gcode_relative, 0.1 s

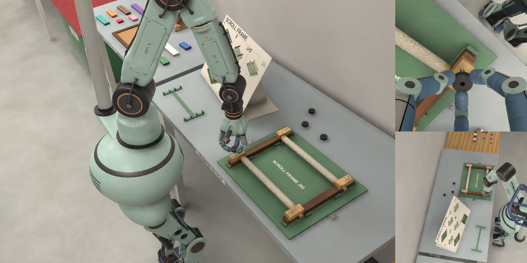R 238 -193 89, 0 0 -100, -16 99 0, 22, tips 0 -17 147, 17 10 147, -17 10 146. Base. Camera -298 -1018 1047, 33 67 -66, 86 -51 -10

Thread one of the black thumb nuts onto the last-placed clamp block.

G91 G1 X-0.4 Y0.1 Z0.1 A0.0 B0.0 C0.0 S6.6
